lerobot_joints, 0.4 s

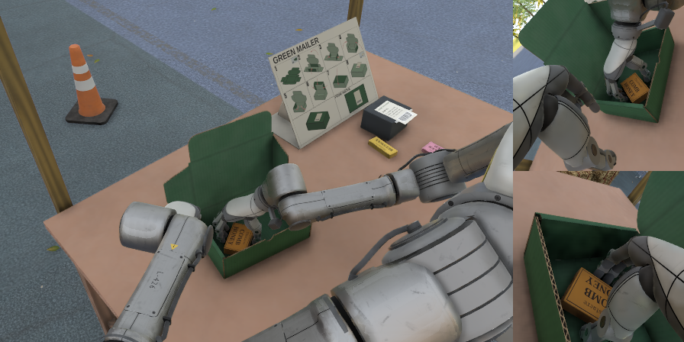R joints 32 10 -58 83 11 -58 36, 601 72 23, 0 1 -100, 84 54 1, 66, tips 12 9 134, 25 92 136, 7 92 135, -12 92 131. L joints 31 66 -52 120 61 -40 -1, 568 240 172, 10 -4 -99, -54 84 -9, 39, tips 12 -13 134, 16 -89 136, 7 -47 80, -11 -44 71. Torso joints 841. Base. Camera 24 559 938, 54 -51 -67, -69 -73 0
{"right_j1.pos": 31.6, "right_j2.pos": 10.0, "right_j3.pos": -57.6, "right_j4.pos": 82.8, "right_j5.pos": 11.0, "right_j6.pos": -57.8, "right_j7.pos": 35.8, "right_grip.pos": 64, "right_thumb_x.pos": 11.8, "right_thumb_y.pos": 9.4, "right_thumb_z.pos": 134.2, "right_index_x.pos": 25.1, "right_index_y.pos": 92.3, "right_index_z.pos": 135.8, "right_middle_x.pos": 7.0, "right_middle_y.pos": 91.7, "right_middle_z.pos": 135.5, "right_ring_x.pos": -11.6, "right_ring_y.pos": 92.3, "right_ring_z.pos": 131.1, "left_j1.pos": 31.5, "left_j2.pos": 66.1, "left_j3.pos": -51.9, "left_j4.pos": 119.8, "left_j5.pos": 60.8, "left_j6.pos": -40.5, "left_j7.pos": -0.8, "left_grip.pos": 37, "left_thumb_x.pos": 12.4, "left_thumb_y.pos": -12.9, "left_thumb_z.pos": 134.0, "left_index_x.pos": 16.4, "left_index_y.pos": -88.5, "left_index_z.pos": 135.5, "left_middle_x.pos": 7.1, "left_middle_y.pos": -46.7, "left_middle_z.pos": 79.9, "left_ring_x.pos": -10.7, "left_ring_y.pos": -43.8, "left_ring_z.pos": 71.4, "t1.pos": 840.6, "forward.pos": 0.0, "left.pos": 0.0, "turn_left.pos": 0.0}

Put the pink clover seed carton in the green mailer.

{"right_j1.pos": 33.1, "right_j2.pos": 11.4, "right_j3.pos": -55.8, "right_j4.pos": 91.2, "right_j5.pos": 13.0, "right_j6.pos": -66.1, "right_j7.pos": 35.7, "right_grip.pos": 64, "right_thumb_x.pos": 11.7, "right_thumb_y.pos": 10.0, "right_thumb_z.pos": 134.0, "right_index_x.pos": 25.1, "right_index_y.pos": 91.9, "right_index_z.pos": 135.7, "right_middle_x.pos": 6.0, "right_middle_y.pos": 92.7, "right_middle_z.pos": 135.5, "right_ring_x.pos": -11.6, "right_ring_y.pos": 93.3, "right_ring_z.pos": 131.1, "left_j1.pos": 31.4, "left_j2.pos": 66.1, "left_j3.pos": -51.9, "left_j4.pos": 119.8, "left_j5.pos": 60.7, "left_j6.pos": -40.5, "left_j7.pos": -0.8, "left_grip.pos": 37, "left_thumb_x.pos": 12.6, "left_thumb_y.pos": -13.5, "left_thumb_z.pos": 134.0, "left_index_x.pos": 16.4, "left_index_y.pos": -88.0, "left_index_z.pos": 135.5, "left_middle_x.pos": 7.1, "left_middle_y.pos": -46.8, "left_middle_z.pos": 80.0, "left_ring_x.pos": -10.7, "left_ring_y.pos": -43.7, "left_ring_z.pos": 71.5, "t1.pos": 840.7, "forward.pos": 0.0, "left.pos": 0.0, "turn_left.pos": 0.0}
